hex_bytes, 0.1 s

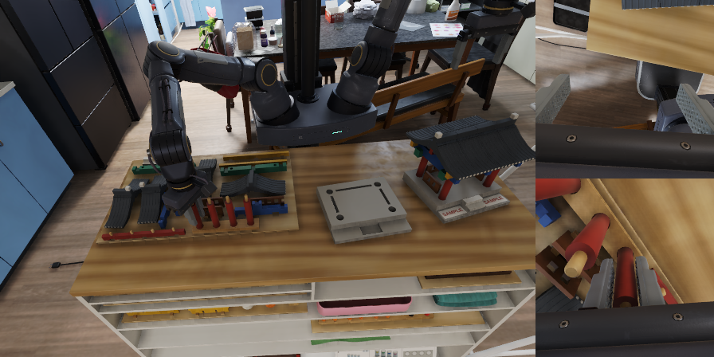R -233 591 507, 0 100 0, -48 0 -88, 22. L 536 363 809, 0 100 0, -99 0 -14, 110. Base. Camera 650, -5 68 73, 100 8 0

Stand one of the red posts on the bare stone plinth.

800800800800800800FF0800800800800800800000800800800
